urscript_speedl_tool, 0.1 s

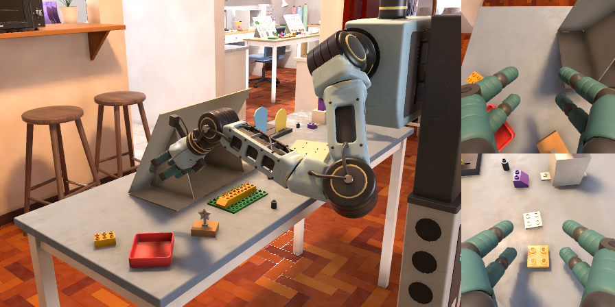R 495 490 1824, -54 63 55, 71 -1 70, 54, tips 19 -35 131, 19 35 131, -19 35 131, -19 -35 131. L -157 405 1033, -59 66 46, 62 1 78, 44, tips 19 30 131, 19 -30 131, -19 -30 131, -19 30 132. Base. Camera 1353, 0 33 94, 100 1 0

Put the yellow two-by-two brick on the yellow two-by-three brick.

speedl(in_tool([-0.044, -0.006, 0.045, 0.00, 0.00, 0.00]), a=5) # right
rq_move(181) # right
set_thumb([0.000, 0.039, 0.001]) # right
set_index([0.000, -0.036, 0.001]) # right
set_middle([0.000, -0.036, 0.001]) # right
set_ring([0.000, 0.031, 0.001]) # right
speedl(in_tool([0.000, 0.000, 0.000, 0.00, 0.00, 0.00]), a=5) # left
rq_move(156) # left
set_thumb([0.000, 0.000, 0.000]) # left
set_index([0.000, 0.000, 0.000]) # left
set_middle([0.000, 0.000, 0.000]) # left
set_ring([0.000, 0.000, 0.000]) # left
set_base([0.000, 0.000, 0.00])
